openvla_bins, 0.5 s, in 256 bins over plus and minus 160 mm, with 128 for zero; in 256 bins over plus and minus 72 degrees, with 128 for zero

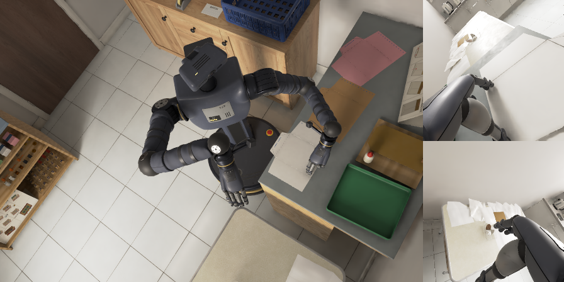R 107 165 1247, 25 35 90, 19 90 -40, 96, tips 15 -12 123, 21 106 124, 4 106 125, -13 107 122, -28 104 102. L 495 99 1645, 24 38 89, 58 -80 18, 96, tips 13 12 123, 23 -106 124, 7 -108 125, -10 -40 66, -21 -39 60. Base. Camera 2454, -25 -35 -90

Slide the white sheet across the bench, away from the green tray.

128 128 128 128 128 128 255 128 128 128 128 128 128 128 128 128 128 128 128 128 128 128 119 122 133 127 127 127 255 129 128 127 128 128 128 128 129 128 128 128 128 128 128 128 128 128 128
